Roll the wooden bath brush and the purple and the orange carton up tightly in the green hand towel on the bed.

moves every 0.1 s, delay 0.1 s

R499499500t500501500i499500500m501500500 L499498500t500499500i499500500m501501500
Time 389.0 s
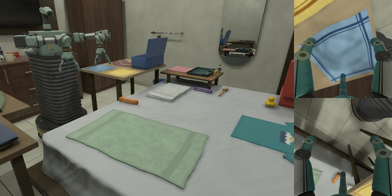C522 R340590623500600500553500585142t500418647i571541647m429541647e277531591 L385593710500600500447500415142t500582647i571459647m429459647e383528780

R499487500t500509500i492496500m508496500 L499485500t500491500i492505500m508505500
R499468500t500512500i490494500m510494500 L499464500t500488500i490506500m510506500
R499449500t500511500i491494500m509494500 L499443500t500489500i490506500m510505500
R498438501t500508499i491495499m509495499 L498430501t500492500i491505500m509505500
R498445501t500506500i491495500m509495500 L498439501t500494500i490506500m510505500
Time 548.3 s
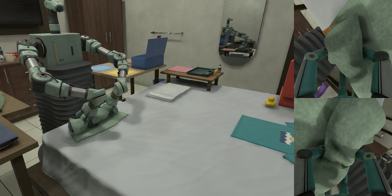C522 R403637500446578532433437540040t500456646i510512641m481515642e369569469 L427637538447578533567563460063t500545647i530481646m468480646e450563582

R520497489488501480500t500492501i534514505m474511504 L520498488488500481500t500508500i519492500m486494500
R523497487489501482500t500490500i534514502m473511502 L522497486489500482500t500510500i517492499m491495500
R525498486490500484500t500492500i518508500m484507500 L524497485489500484500t500507499i511495498m495498499
R527498485491500485500t500497500i505502500m496502500 L526498485490500485500t500501499i508497498
R527498485492500486500t500501500i499500500 L527498485491500486500t500493499i492505500m507505499
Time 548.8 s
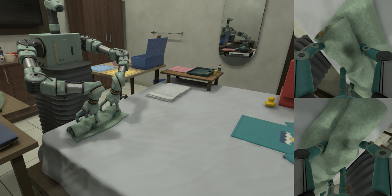C522 R412637495466592520421461548093t500446647i548527646m452527646e364568466 L436637533467592520579539453095t500555646i552470646m455473646e454558586

R522498488493500488500t500507500i491495500m509495500 L522498488493500489500t500483499i478513500m519512498
Rt500515498i481489498m519489498 L514499492t500476496i466519495m529518493
R506499496t500499500i498499500m501499500 L506500497498500496500t500481497i473515495m523514494
Rt500495500i504502500 Lt500488498i484509497m513508497
Ri509505501m491504501 Lt500494501i495503501m503502502
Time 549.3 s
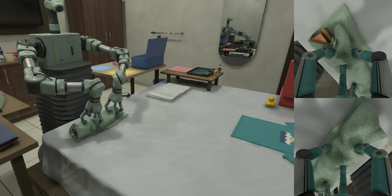C522 R419636491478597514417474550075t500453646i539523646m461524646e364569466 L443637529477596514583527450039t500530643i525485642m480488641e454555587

Ri507503500m493502500 Lt500498502i500500502m499499503
Ri505502500m494501500 Li501499502m497499503
Lt500499501i499500501m499500501
Lt500499501i500500501m499500501
Rm498499501 Lt500500501i501500501m499500501
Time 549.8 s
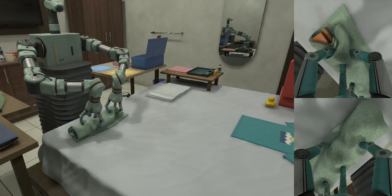C522 R419636491478597513417474550091t500448646i547528646m453527646e364569466 L443637528478597514583526450037t500527645i525485645m480488644e454555587

Ri501499501m499499501 Lt500500501
Ri500498501 Lt500504501i504498501m495497502
Rm500498500 Lt500516502i514493502m483491503
Ri499498500m500498500 Lt500527501i523488502m473485502
Ri498498500m501498500 Lt500526500i523488501m473485501
Ri498498500 Li520489500m476487499
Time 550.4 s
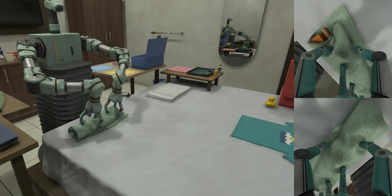C522 R419636491478597513417474550091t500448646i547527647m453527647e364569466 L443637528478597514583526450073t500547648i539477647m464478647e454555587

Ri498498500 Lt500507499i514492498m482491498
Ri497498500m502498500 Li511494498m486494497
Lm490497498
Ri497498500 Li504498499
Ri497498500m503498500 Li502500500m495500500
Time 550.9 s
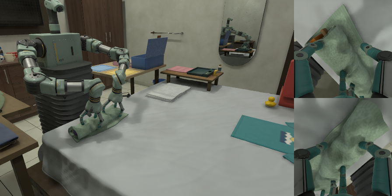C522 R419636491478597513417474550090t500448646i546526647m453526647e364569466 L443637529478597514583526450108t500558647i555468645m445467645e454555587

Li501501500m497501500
Li500501501m498502501
Li499501501m499503501
Ri497498500m503498501 Li498501501m499503501
Li498502501m500503501
Li497502501m501503501
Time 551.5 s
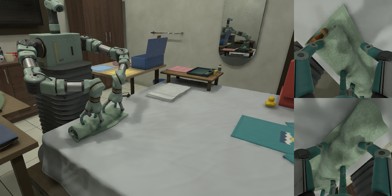C522 R419636491478597514417474550089t500448646i545526647m454526647e364569466 L443637529478596514583526450106t500558647i554469646m446469646e454555587

R499496501499500499500t500494500i503502500m498501500 L500495500499500498500t500505500i502499500m496500500
R500484500496500493500t500489500i510506500m492505500 L500482500495500493500i502498500
R498472499492500487500t500495500i506504500m495502500 L498469502492500487500t500508500i507495500m492497500
R488464501489500483500t500491500i513507500m488506500 L491461508489500482500t500514500i515490499m484492499
R474463505488500481500t500487500i515508499m484509499e461488475 L481462516488500480500t500518500i517490499m479488497
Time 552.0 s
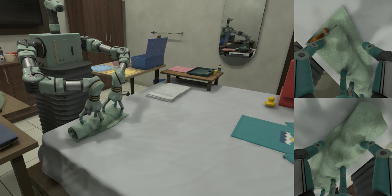C522 R419634490483598511416480551102t500440647i551530647m450529647e362567464 L443634528482598511584521449112t500563647i555468647m443469647e456552589

R458468509488500480500t500478500i519511500m481512499 L470468525488500480500i511493499m489492499
R451475511489500482500t500485500m487508499 L465475528489500482500t500508499m498497500
R461484509493500487500t500492500i506504500 L472484523492500488500t500502500
R476491506t500498500 Li500500501
hold
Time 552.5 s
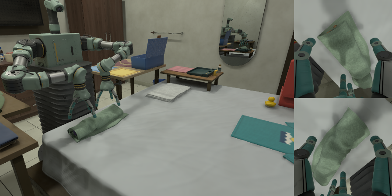C522 R407623492507600496415508551142t500419647i572541647m429541646e346563455 L435623535507600496585492448142t500582646i571459646m428459646e461542597

hold
hold
hold
hold
L499498501
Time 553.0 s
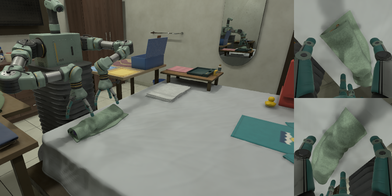C522 R405622493509599495415510551142t500418647i571541647m429541646e343563454 L433622537509599495585490448142t500582647i571459647m428459646e461542598

hold
L500499502
hold
L499499502
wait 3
R501513513497500495500 L490513499497500495500
R502527524494500491500 L482527497495500491500
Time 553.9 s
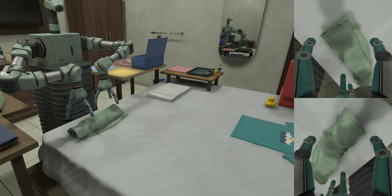C522 R405622492509599495415510551142t500418647i571541647m429541646e343563454 L433622537509599495585490448142t500582647i571459647m428459646e461542598

R502541527493500490500 L479541496493500489500
R503545521494500490500 L485545496494500490500
R505544510497500495500 L494545496496500495500
R508541502500500499500 L503541495499500500500
R513534495504500506500 L511535493503500506500
